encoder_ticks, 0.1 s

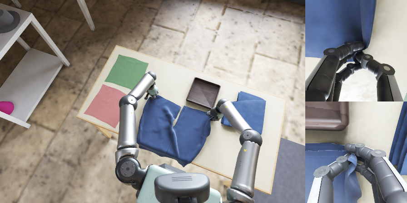R joints 88 6 -129 54 -52 22 -129, 647 -108 18, 0 5 -100, 8 -100 -5, 0, tips 0 -13 143, 23 -11 140, 0 5 147, -23 -5 142. L joints 84 31 -120 45 -59 24 14, 648 366 20, -1 -11 -99, 14 98 -11, 0, tips 0 8 144, 23 5 143, 0 -9 148, -23 10 140. Torso joints 822. Base. Camera 82 90 1443, 34 17 -93, 37 -93 -3
3050,2116,575,2663,1452,2294,586,0,0,-13,143,23,-11,140,0,5,147,-23,-5,142,2999,2395,682,2563,1375,2324,2206,0,0,8,144,23,5,143,0,-9,148,-23,10,140,822,0,0,2048

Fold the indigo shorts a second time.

3056,2120,577,2672,1448,2293,587,0,0,6,133,23,-11,140,0,-10,140,-23,-8,141,3003,2399,683,2570,1371,2322,2206,0,0,-13,131,23,9,141,0,10,140,-23,11,140,821,0,0,2048
